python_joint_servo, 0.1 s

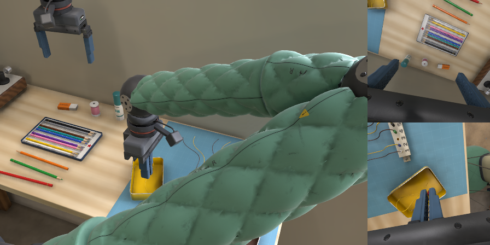R joints -23 128 25 141 116 -66 -22, 461 -286 75, -11 -2 -99, -98 14 11, 4. L joints 112 26 -86 107 113 -97 82, 640 -35 257, 0 0 -100, 0 100 0, 110. Torso joints 452. Camera -117 -510 754, 74 17 -65, 22 -97 0
right.servo_j([-0.403, 2.241, 0.441, 2.464, 2.032, -1.149, -0.389])
right.gripper.move(0.004)
left.servo_j([1.949, 0.462, -1.496, 1.861, 1.964, -1.701, 1.438])
left.gripper.move(0.110)
torso.move(0.452)

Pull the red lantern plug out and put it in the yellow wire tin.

right.servo_j([-0.466, 2.271, 0.436, 2.452, 2.069, -1.173, -0.404])
right.gripper.move(0.006)
left.servo_j([1.948, 0.464, -1.496, 1.862, 1.964, -1.701, 1.437])
